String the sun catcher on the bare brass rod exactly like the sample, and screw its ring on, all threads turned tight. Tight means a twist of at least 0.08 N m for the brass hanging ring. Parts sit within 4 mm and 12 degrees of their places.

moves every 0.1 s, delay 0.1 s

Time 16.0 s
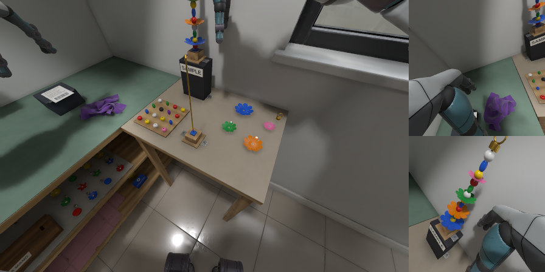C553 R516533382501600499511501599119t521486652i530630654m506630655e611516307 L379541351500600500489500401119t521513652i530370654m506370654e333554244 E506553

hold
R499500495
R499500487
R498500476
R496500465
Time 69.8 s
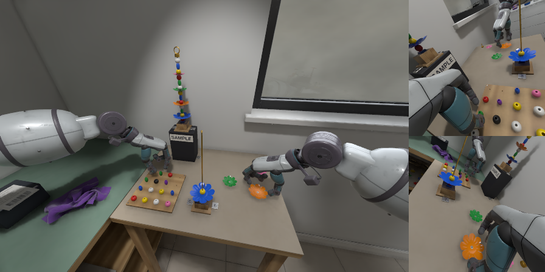C530 R556609337500600500422500563040t522517645i522600647m509554593e658565243 L454603359507599488413500450013t521466653i523418655m509446593e344542277 E510530

hold
L499506500
L499513501
L499515501
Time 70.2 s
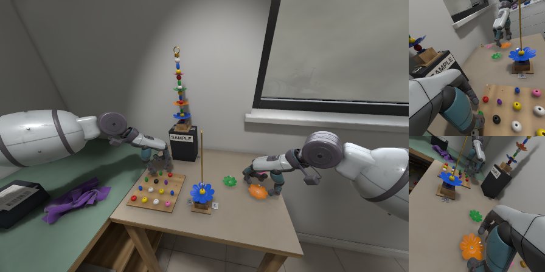C530 R556608337500600500422500563040t522517645i522600647m509554593e658565243 L454603359507599488413500450013t521466653i523418655m509446593e344542278 E510530

L500511501
L500507500
hold
L500501500
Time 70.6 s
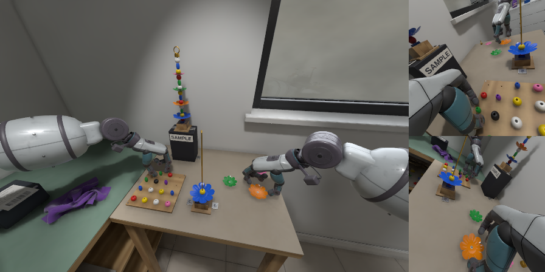C530 R556609337500600500422500563040t522517645i522600647m509554593e658565243 L453609359507599488413500450013t521466653i523418655m509446593e344544278 E510530

Lt500499500i500502500
Lt500495500i501505500
Li501505500
Lt500496500i501505500
Lt500496500i500505500
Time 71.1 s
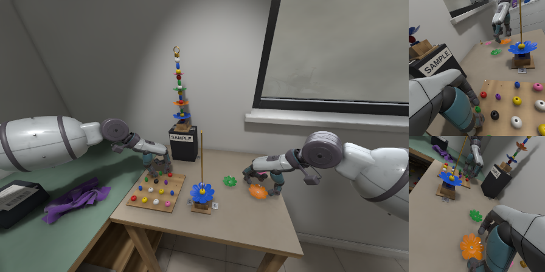C530 R556609337500600500422500563040t522517645i522600647m509554593e658565243 L453609359507599488413500450008t522462653i524422655m509446593e344544278 E510530

Lt500496500i500505500
Lt499496500i500505500
Lt500499500i501506500
Lt500497499i501505499m500500499
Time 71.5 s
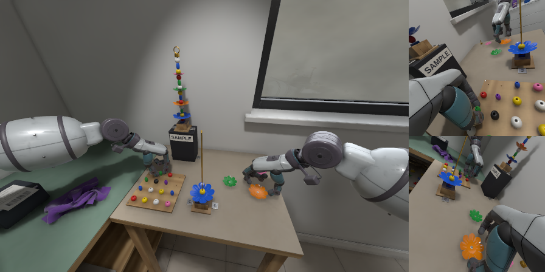C530 R556609337500600500422500563040t522517645i522600647m509554593e658565243 L453609359507599488413500450001t521458653i524427655m509446593e344544278 E510530

Lt501491497i501508496m500500496
Lt502486496i502511495
Lt501487496m500500496
Li502512496m500500496
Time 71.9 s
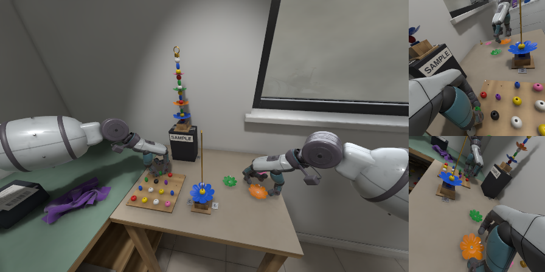C530 R556609337500600500422500563040t522517645i522600647m509554593e658565243 L453609359507599488413500450000t522457653i524429654m509446590e344544278 E510530

Lm500500496
Lm500500496
hold
Lm500500496
